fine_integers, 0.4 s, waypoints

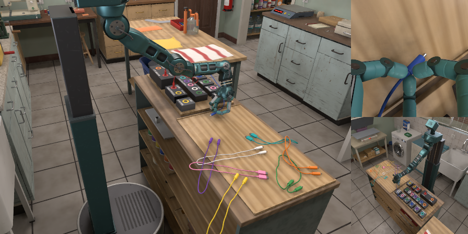R 545 -98 912, -45 -6 -89, -56 79 23, 8, tips 0 -12 135, 12 7 135, -9 5 135. Base. Camera -161 -1193 1717, 33 77 -54, 92 -39 1
54515,-9765,91206,8774,-25302,-1286,785,0,-1204,13541,1205,696,13461,-930,537,13537,0,0,0

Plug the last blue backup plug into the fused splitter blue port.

54569,-9519,93750,8742,-25232,-1261,537,0,-1133,13529,1161,686,13413,-686,390,13381,1,0,0
